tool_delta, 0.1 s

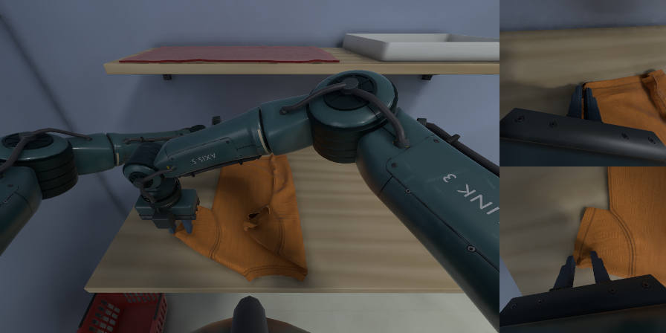R -166 403 278, 0 99 11, 100 0 0, 29. L -69 408 583, 30 71 64, 91 0 -42, 6. Base. Head 0 38. Camera 1206, 0 62 79, 100 0 0

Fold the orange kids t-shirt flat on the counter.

R500500500 L496503503500499500497 B500500500 E500500
